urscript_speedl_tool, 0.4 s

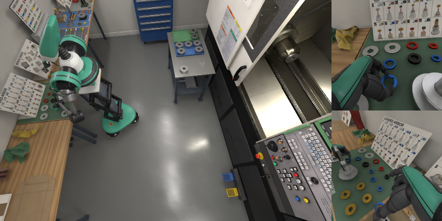R -1292 1165 1090, 34 86 -38, -75 0 -66, 72, tips 15 -12 123, 15 105 124, 6 44 75, -10 40 66, -21 39 60. L -1206 1326 693, -23 87 44, 89 1 45, 18, tips 16 -24 124, 16 -69 125, 6 -44 67, -10 -42 60, -22 -41 54. Base. Camera 1361, -2 90 43, 100 2 0

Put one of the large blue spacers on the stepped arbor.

speedl(in_tool([0.000, 0.000, 0.000, 0.00, 0.00, 0.00]), a=5) # right
rq_move(64) # right
set_thumb([0.000, 0.000, 0.000]) # right
set_index([0.000, 0.000, 0.000]) # right
set_middle([0.000, 0.000, 0.000]) # right
set_ring([0.000, 0.000, 0.000]) # right
set_little([0.000, 0.000, 0.000]) # right
speedl(in_tool([0.089, -0.020, -0.094, -0.45, -0.01, 0.75]), a=5) # left
rq_move(247) # left
set_thumb([-0.001, -0.001, 0.000]) # left
set_index([-0.001, 0.002, 0.000]) # left
set_middle([0.000, -0.001, -0.006]) # left
set_ring([0.000, -0.001, -0.004]) # left
set_little([-0.001, -0.001, -0.006]) # left
set_base([0.000, 0.000, 0.000])
